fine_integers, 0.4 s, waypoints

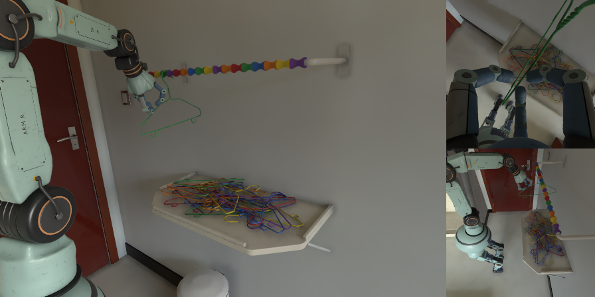R 429 158 385, 52 21 -83, 13 -98 -16, 21, tips 0 -19 133, 16 9 133, -16 9 132. Base. Camera -178 -662 490, 74 62 -27, 63 -78 -7
42875,15810,38540,-28299,-1246,-8267,2108,0,-1896,13305,1569,924,13280,-1600,920,13238,0,0,0

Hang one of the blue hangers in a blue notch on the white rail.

41952,15238,39783,-28304,-1249,-8263,2232,0,-1887,13274,1679,923,13224,-1669,967,13244,2,-2,4
